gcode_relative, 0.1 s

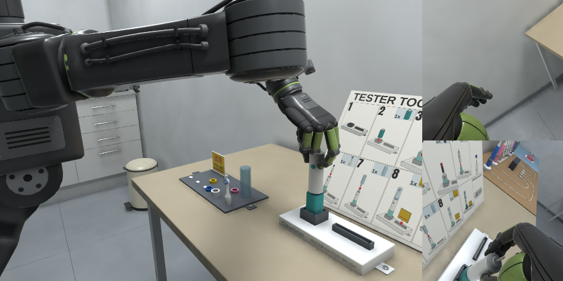R 496 -338 161, 8 1 -100, 4 -100 -1, 21, tips 15 27 124, 23 64 125, 6 63 125, -10 43 56, -22 42 51. L 355 470 252, 0 0 -100, -100 0 0, 96, tips 15 12 123, 21 -106 124, 4 -106 125, -13 -107 122, -28 -104 102. Base. Camera 17 -721 379, 50 82 -28, 84 -53 -5

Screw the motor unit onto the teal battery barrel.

T1 G91 G1 X-0.3 Y0.5 Z0.4 A0.0 B0.0 C-10.3 S6.4
